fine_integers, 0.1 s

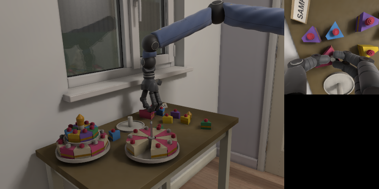R 839 -377 43, 0 1 -100, -74 67 1, 6, tips 0 -16 158, 15 13 160, -15 13 160. Base. Camera 595 790 441, 23 -94 -25, -97 -23 -4
83871,-37728,4266,12763,-28706,-113,613,0,-1576,15784,1517,1288,15965,-1517,1287,15964,0,0,0

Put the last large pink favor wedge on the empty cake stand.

83942,-37686,4779,12761,-28708,-117,0,0,-1276,15684,1517,988,15865,-1517,1087,15864,5,1,-2
